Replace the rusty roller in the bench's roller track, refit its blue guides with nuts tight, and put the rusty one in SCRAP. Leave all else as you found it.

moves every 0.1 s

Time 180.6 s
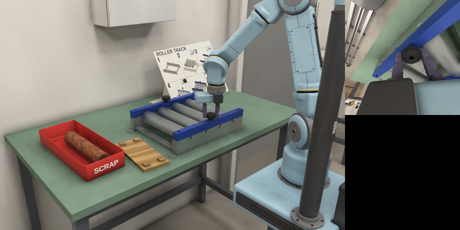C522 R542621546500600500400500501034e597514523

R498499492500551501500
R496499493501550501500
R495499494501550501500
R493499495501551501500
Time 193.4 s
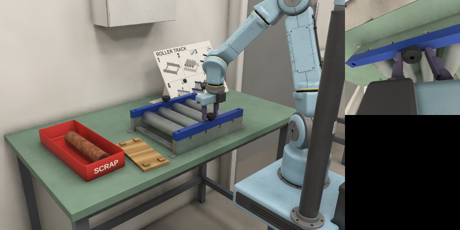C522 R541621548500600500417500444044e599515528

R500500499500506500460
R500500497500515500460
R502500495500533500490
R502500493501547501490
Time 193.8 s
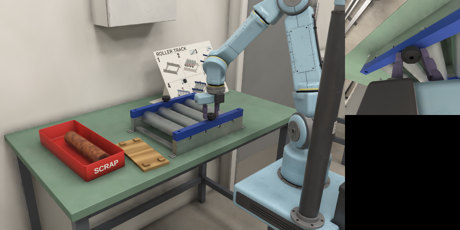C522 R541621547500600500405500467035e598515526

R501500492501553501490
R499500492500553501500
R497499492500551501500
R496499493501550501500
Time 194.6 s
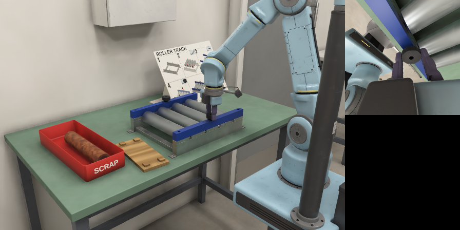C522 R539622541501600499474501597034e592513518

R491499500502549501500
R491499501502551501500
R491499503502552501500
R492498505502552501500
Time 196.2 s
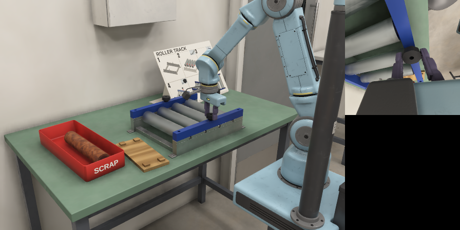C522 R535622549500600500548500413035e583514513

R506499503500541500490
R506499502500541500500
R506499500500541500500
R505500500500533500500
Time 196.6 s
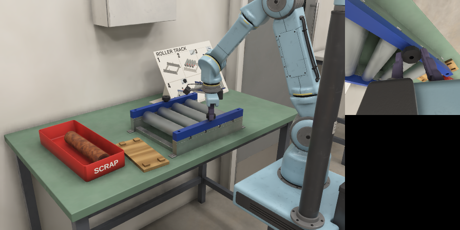C522 R537622550500600500499500400035e583514511

R503500500500518500500
hold
hold
R500500500501502500525
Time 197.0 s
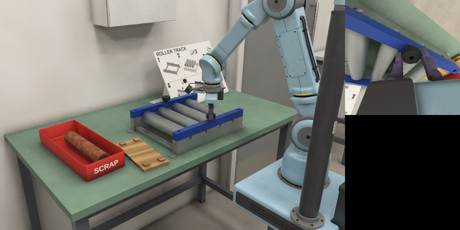C522 R538622549500600500485500401034e583514510

hold
hold
hold
hold
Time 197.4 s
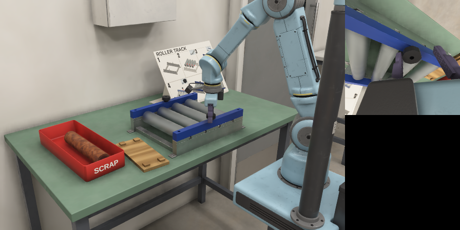C522 R538622550500600500483501401060e583514510

hold
R500499500
R500495501
R500489502
R500480502
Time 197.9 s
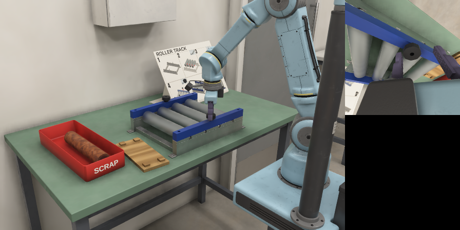C522 R538618550500600500483500401060e585513509

R501471501
R501463500
R500459500
R499460499
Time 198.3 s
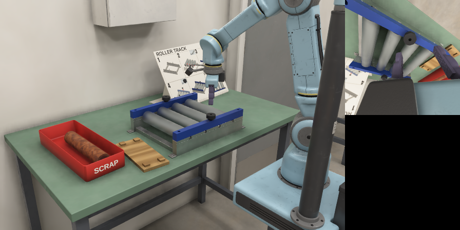C522 R538602550500600500483500401060e593511505

R500465499
R500475499
R500483499
R500492499
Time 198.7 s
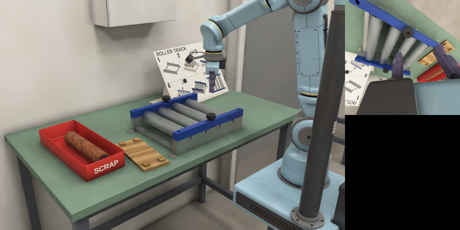C522 R538592550500600500483500401060e598510502

hold
R499500500
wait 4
R500501500
hold
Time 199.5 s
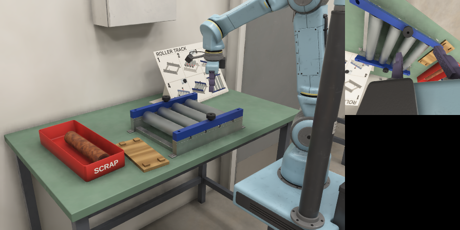C522 R538592549500600500483500401060e598510502

hold
hold
hold
hold
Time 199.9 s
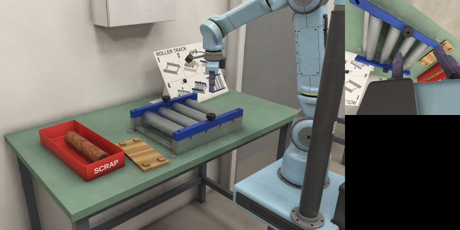C522 R538592549500600500483500401060e598510502

hold
hold
hold
hold
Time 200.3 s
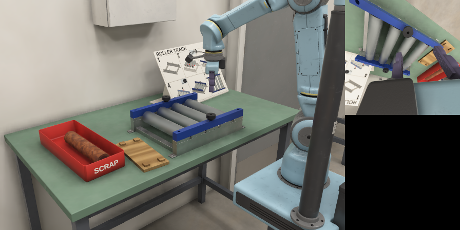C522 R538592549500600500483500401060e598510502

done
